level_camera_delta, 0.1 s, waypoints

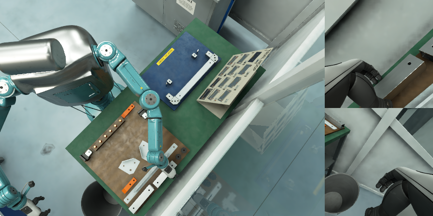R -615 1095 -268, 0 100 0, 50 0 -87, 53, tips 15 13 125, 21 81 125, 4 80 126. L 36 1159 -100, 0 100 1, -75 -1 67, 52, tips 15 -13 125, 21 -80 125, 4 -81 126. Base. Camera 1201, 0 97 23, 100 0 0

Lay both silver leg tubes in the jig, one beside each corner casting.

R500500500500500500501t500500500i500501500m500499500 L500507500499499500501t500500500i500500500m500500500 B500500500
